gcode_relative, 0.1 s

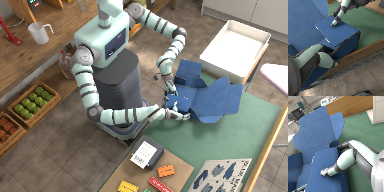R 636 -90 69, -10 88 -46, 95 -6 -32, 79, tips 20 -7 103, 17 84 105, 7 85 107. L 502 -44 29, -22 -37 -90, -95 -12 28, 29, tips 16 -45 99, 18 -89 104, 2 -86 102. Base. Camera 926 -723 1175, -38 43 -82, 81 59 -6

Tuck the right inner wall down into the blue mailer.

T1 G91 G1 X-0.7 Y-1.0 Z-1.7 A0.5 B-2.2 C1.4 S63.0
T1 M100 (thumb) -1.1 0.0 -0.3
T2 G91 G1 X0.0 Y0.0 Z0.0 A0.0 B0.0 C0.0 S14.9
